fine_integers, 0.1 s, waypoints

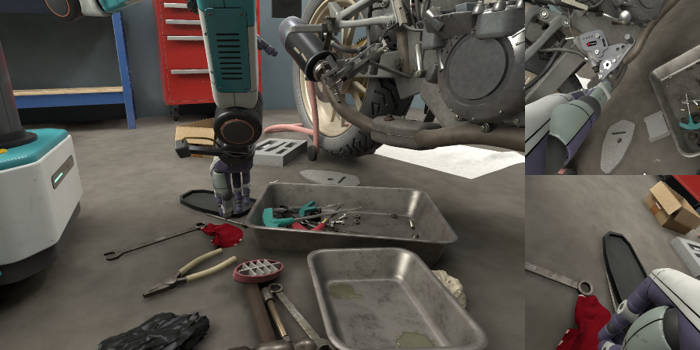R 401 -68 67, 0 -2 -100, 6 100 -2, 0, tips 14 41 120, 20 49 119, 4 56 121, -12 50 120, -28 52 106. L 480 140 342, 0 0 -100, -97 25 0, 27, tips 55 -104 74, 27 -141 91, 5 -150 97, -17 -141 93, -40 -120 81. Camera 282 -639 320, 31 90 -30, 94 -33 -2
40084,-6848,6668,879,31362,-331,0,1398,4129,12027,2028,4923,11931,439,5619,12136,-1247,5011,11959,-2800,5176,10634,48038,13984,34239,-19151,24850,16,2653,5534,-10396,7409,2677,-14118,9112,466,-14980,9711,-1750,-14104,9270,-3966,-12015,8089

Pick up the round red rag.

39605,-6688,6490,2522,31207,-348,1517,1455,3121,12168,2122,6356,12244,436,6404,12292,-1247,6190,11958,-2889,6499,10804,48039,13939,34175,-19155,24854,17,2655,5532,-10403,7400,2678,-14110,9081,484,-14973,9652,-1728,-14087,9304,-3968,-12027,8075
